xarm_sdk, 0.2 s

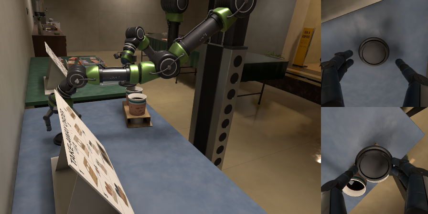R 401 -124 183, 0 -1 -100, -80 -60 0, 74, tips 0 -46 145, 12 45 147, -12 45 147. L 749 39 56, 0 0 -100, 90 -43 0, 98, tips 0 58 145, 12 -57 147, -12 -57 147. Base. Camera 838 916 520, -49 -78 -39, -86 51 6
right.set_servo_cartesian([401.4, -123.8, 182.7, 179.8, -0.3, -52.9])
right.set_gripper_position(496)
right.move_thumb(0.0, -46.0, 145.0)
right.move_index(11.5, 44.6, 146.6)
right.move_middle(-11.5, 44.6, 146.6)
left.set_servo_cartesian([749.4, 38.8, 56.4, 179.8, -0.2, 64.7])
left.set_gripper_position(658)
left.move_thumb(0.0, 58.2, 145.1)
left.move_index(11.5, -56.5, 146.6)
left.move_middle(-11.5, -56.6, 146.8)
base.move(0.0, 0.0, 0.0)

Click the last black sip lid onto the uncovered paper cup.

right.set_servo_cartesian([382.3, -98.7, 179.2, 179.4, 0.2, -53.0])
right.set_gripper_position(396)
right.move_thumb(0.0, -30.6, 143.3)
right.move_index(11.5, 30.8, 145.5)
right.move_middle(-11.5, 30.8, 145.5)
left.set_servo_cartesian([749.6, 38.8, 56.3, 179.8, -0.2, 64.7])
left.set_gripper_position(661)
left.move_thumb(0.0, 58.4, 145.1)
left.move_index(11.5, -56.7, 146.6)
left.move_middle(-11.5, -56.8, 146.7)
base.move(0.1, 0.0, 0.0)
